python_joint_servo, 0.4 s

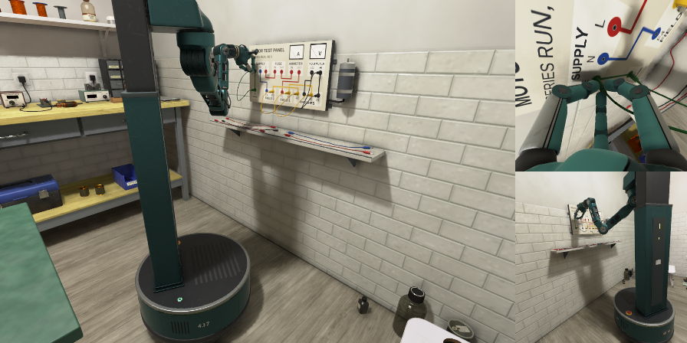R joints -65 48 119 -40 -77 -157, 427 457 1118, 64 50 -58, -63 -9 -77, 11, tips 0 -12 152, 12 7 153, -13 7 153. Torso joints 518. Base. Camera -40 -1054 1133, 30 88 -37, 95 -32 1
arm.servo_j([-1.136, 0.838, 2.083, -0.691, -1.350, -2.740])
arm.gripper.move(0.011)
arm.move_thumb(0.000, -0.012, 0.152)
arm.move_index(0.012, 0.007, 0.153)
arm.move_middle(-0.013, 0.007, 0.153)
torso.move(0.518)
base.move(0.000, 0.000, 0.000)

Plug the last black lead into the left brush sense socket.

arm.servo_j([-1.148, 0.853, 2.112, -0.698, -1.385, -2.767])
arm.gripper.move(0.021)
arm.move_thumb(0.000, -0.018, 0.152)
arm.move_index(0.017, 0.010, 0.153)
arm.move_middle(-0.017, 0.010, 0.153)
